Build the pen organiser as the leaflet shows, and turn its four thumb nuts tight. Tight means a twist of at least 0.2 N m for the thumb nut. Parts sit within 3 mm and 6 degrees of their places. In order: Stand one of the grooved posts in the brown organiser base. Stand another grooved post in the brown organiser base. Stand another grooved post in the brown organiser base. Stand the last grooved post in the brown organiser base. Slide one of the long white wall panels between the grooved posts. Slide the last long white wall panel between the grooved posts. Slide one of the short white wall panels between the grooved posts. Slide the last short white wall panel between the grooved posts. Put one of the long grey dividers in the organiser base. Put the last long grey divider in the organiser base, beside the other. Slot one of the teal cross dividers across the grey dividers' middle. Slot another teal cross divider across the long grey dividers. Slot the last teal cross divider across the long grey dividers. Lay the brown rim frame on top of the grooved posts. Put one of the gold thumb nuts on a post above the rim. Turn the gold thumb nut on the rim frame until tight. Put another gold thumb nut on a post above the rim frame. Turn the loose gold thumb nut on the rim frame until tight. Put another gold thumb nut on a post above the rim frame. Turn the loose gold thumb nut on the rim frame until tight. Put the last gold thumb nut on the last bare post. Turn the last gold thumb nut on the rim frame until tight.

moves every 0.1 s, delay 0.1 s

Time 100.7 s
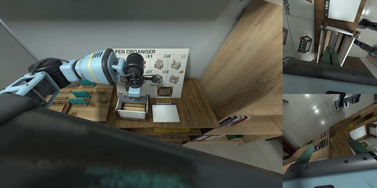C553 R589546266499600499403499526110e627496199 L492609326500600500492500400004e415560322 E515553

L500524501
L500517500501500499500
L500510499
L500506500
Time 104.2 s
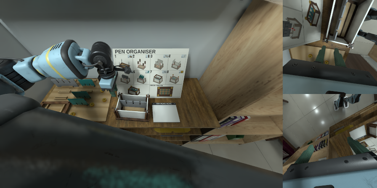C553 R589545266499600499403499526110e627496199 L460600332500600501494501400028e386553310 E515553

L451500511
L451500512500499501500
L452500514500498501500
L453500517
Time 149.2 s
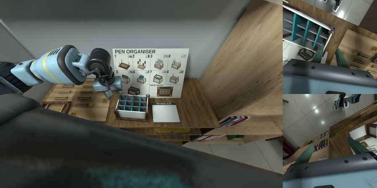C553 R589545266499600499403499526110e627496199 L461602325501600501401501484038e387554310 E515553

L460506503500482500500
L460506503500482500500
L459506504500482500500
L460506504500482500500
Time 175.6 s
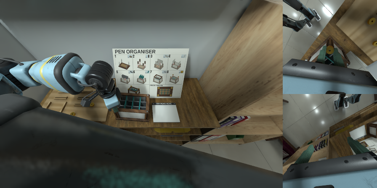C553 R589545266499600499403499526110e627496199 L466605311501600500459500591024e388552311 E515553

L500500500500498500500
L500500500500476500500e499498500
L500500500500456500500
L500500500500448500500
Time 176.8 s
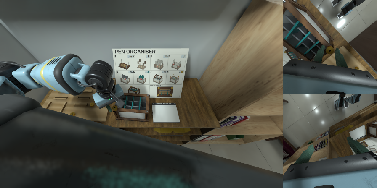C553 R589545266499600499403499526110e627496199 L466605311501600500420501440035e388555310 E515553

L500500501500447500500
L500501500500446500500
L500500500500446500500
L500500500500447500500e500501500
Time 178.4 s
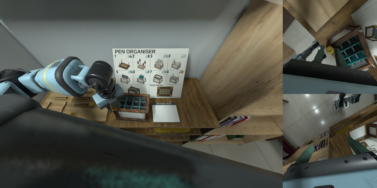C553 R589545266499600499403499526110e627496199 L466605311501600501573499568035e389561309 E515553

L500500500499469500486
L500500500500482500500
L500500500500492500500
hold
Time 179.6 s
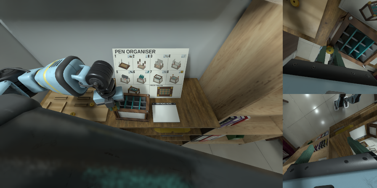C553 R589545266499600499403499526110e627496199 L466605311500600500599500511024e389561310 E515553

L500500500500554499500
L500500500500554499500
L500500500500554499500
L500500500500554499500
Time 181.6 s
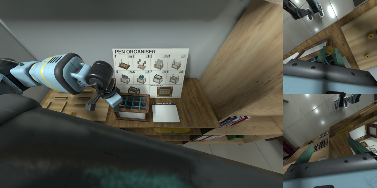C553 R589545266499600499403499526110e627496199 L466605311501600500434500576024e388553311 E515553

L500500500500530500511e499494501
L500500500500515499500
L500500500500498500500
L500500499500475500500
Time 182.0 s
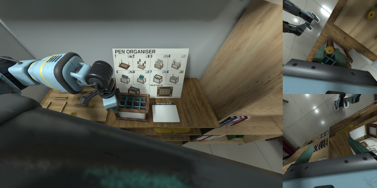C553 R589545266499600499403499526110e627496199 L466605311501600500465500594035e388551311 E515553

L500500500500456500500
L500500500500449500500
L500500500500447501500
L500500500500447501500
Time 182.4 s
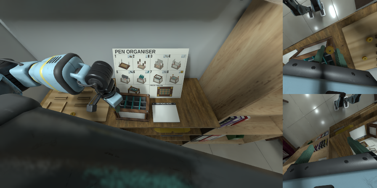C553 R589545266499600499403499526110e627496199 L466605311501600500416501554035e388553311 E515553

L500501500500447500500e500501499
L500500500500447500500
L500500500500447500500
L500501500500447500500
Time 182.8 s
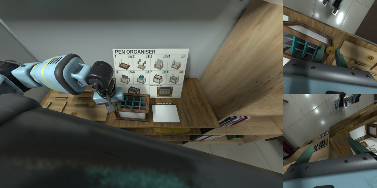C553 R589546266499600499403499526110e627496199 L466605311501600500403501476035e388554311 E515553

L500500500500447500500
L500500500500447500500e500501500
L500500500500447500500
L500499500500446500500
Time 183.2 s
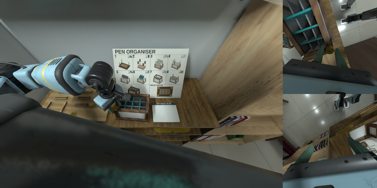C553 R589546266499600499403499526110e627496199 L466606311501600501451501413035e388556310 E515553

L500500500500446500500
L500500500500447501500
L500500500500447501500e501502500
L500500500500447500500
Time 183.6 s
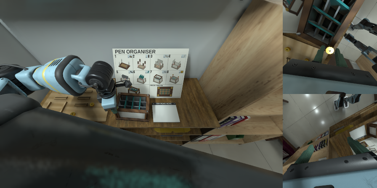C553 R589545266499600499403499526110e627496199 L466605311500600501530500404035e389558310 E515553

L500500500500447500500
L500501500500447500500
L500500500500447500500e500502500
L500500500500447500500
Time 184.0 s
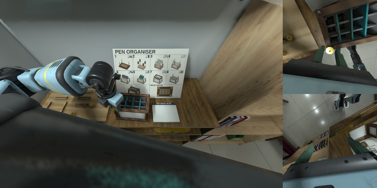C553 R589546266499600499403499526110e627496199 L466606312501600500590500456035e389560310 E515553

L500500500500447500500
L500500500500447500500
L500500500499447501500e501503500
L500500500499447501500
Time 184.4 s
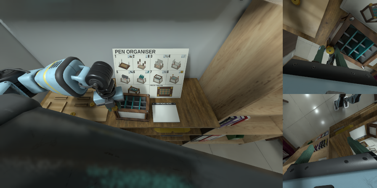C553 R589545266499600499403499526110e627496199 L466606311501600500594499534035e389561309 E515553

L500500500500449500500
L500500500500458500500
L500500500500469500479
L501500500500482500500
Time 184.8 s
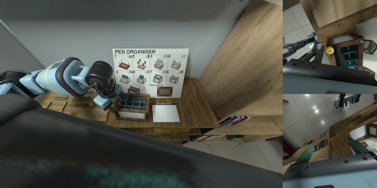C553 R589546266499600499403499526110e627496199 L465605312501600500550499587035e389563309 E515553

L500500500500492500500
hold
L500500500
hold
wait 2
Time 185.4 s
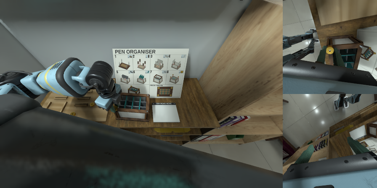C553 R589546266499600499403499526110e627496199 L466606311501600500539499592023e389563309 E515553

hold
L500500500500523500500e500495502
L500500500500546500500
L500500500500553500500
L500500500500554500500
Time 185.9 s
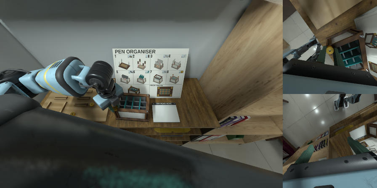C553 R589545266499600499403499526110e627496199 L466605311501600500575500566023e389562309 E515553

L500500500500554500500
L500500500500554499500e499493501
L500500500500554499500
L500500500500554499500
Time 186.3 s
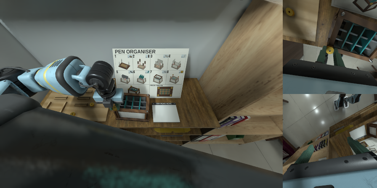C553 R589545266499600499403499526110e627496199 L466605311500600500599500490023e389560310 E515553

L500500500500554499500
L500500500500554499500
L500500500500554499500e498493500
L500500500500554499500
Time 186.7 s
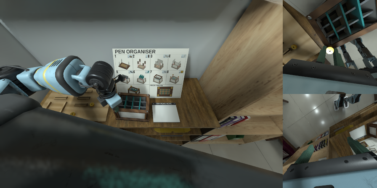C553 R589545266499600499403499526110e627496199 L466605311500600501560500420023e389559310 E515553

L500500500500554499500
L500500500500555500500
L500500500500555500500
L500500500500552500500
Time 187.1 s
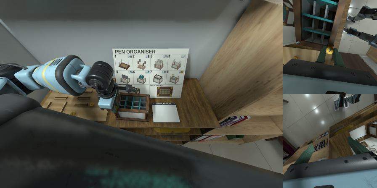C553 R589546266499600499403499526110e627496199 L466606311500600501481501402023e389557310 E515553

L500500500500542500500e499494501
L500500500500533500500
L500500500500529500500
L500500500500527500500
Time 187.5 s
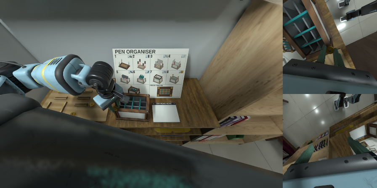C553 R589545266499600499403499526110e627496199 L466606312500600501429501429023e388555311 E515553

L500500500500522500500
L500500500500516500500
L500500499500509500500
hold
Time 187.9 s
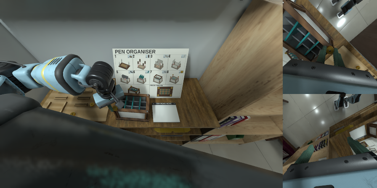C553 R589545266499600499403499526110e627496199 L466606312500600501413501451023e388555311 E515553

hold
L500500500499502500515
hold
hold
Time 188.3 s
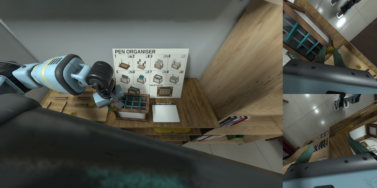C553 R589545266499600499403499526110e627496199 L466606311501600500412501453032e388555311 E515553

L500500500
L500497500
L500491500
L498485503500498500510
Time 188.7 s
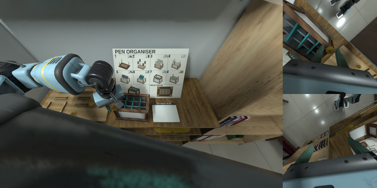C553 R589545266499600499403499526110e627496199 L466605311500600500411500454038e388555311 E515553

L495481507500495500500
L491485512500491500500
L488495515500486500500
L487504518500483500500
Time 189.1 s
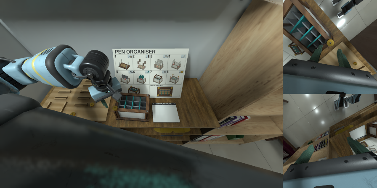C553 R589545266499600499403499526110e627496199 L463598315501600500417501445048e386551310 E515553

L486508519500482500500
L485509520500482500500
L485510520500482500500
L485510520501482501500
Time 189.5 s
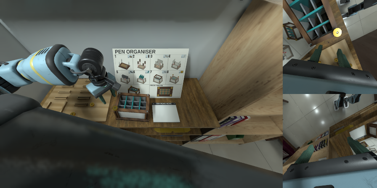C553 R589545266499600499403499526110e627496199 L456601324501600500435501424048e382552306 E515553

L484510520501482501500
L485509519500483500500e493498494
L485509519500483500500e494498495
L485509520500482500500e496500496
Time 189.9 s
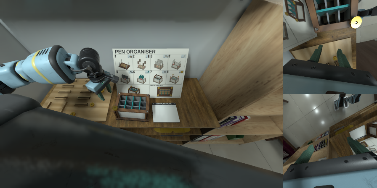C553 R589545266499600499403499526110e627496199 L450606332500600500458500409048e378552303 E515553

L485510520500482500500
L485510520500483500500
L485510520501483501500
L485509520501482501500
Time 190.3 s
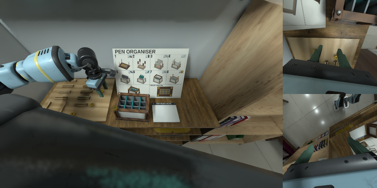C553 R589545266499600499403499526110e627496199 L443610341500600500484500401048e377552302 E515553

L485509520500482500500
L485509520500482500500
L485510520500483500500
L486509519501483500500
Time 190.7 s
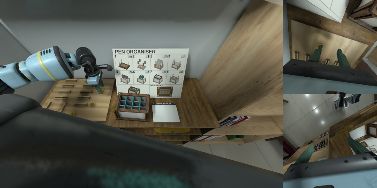C553 R589545266499600499403499526110e627496199 L436614350500600500512500401048e377553301 E515553

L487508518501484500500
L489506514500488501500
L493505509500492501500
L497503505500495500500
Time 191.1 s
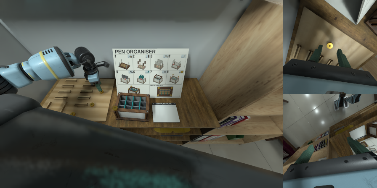C553 R589545266499600499403499526110e627496199 L431617357500600500533500405048e378555302 E515553

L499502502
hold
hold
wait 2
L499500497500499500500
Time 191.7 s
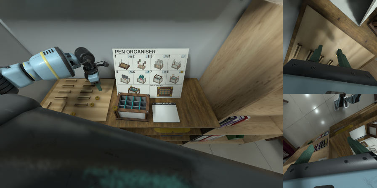C553 R589545266499600499403499526110e627496199 L430618358500600500535500406048e378555302 E515553

L498500494500497500500
L497500490500493500500
L496499485500490500500
L494499480500487500500
